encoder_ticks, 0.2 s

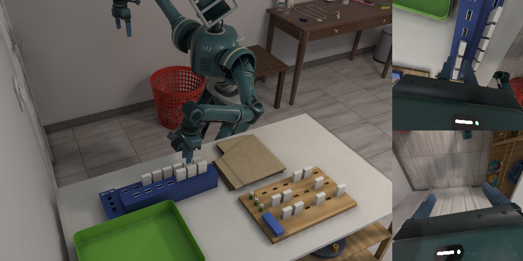R joints -15 135 41 95 -44 101 -148, 381 -294 417, 0 0 -100, 0 100 0, 110. L joints 74 61 -50 72 -106 105 -3, 517 484 202, 11 -1 -99, -14 -99 0, 25. Torso joints 343. Base. Camera 1084 1366 1141, -45 -65 -61, -82 57 0
1872,3589,2514,3126,1544,3192,367,110,2886,2742,1480,2867,840,3240,2017,25,343,0,0,2048

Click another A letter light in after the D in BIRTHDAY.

1872,3589,2514,3127,1545,3192,367,110,2867,2823,1496,2921,875,3260,2000,40,343,0,0,2048
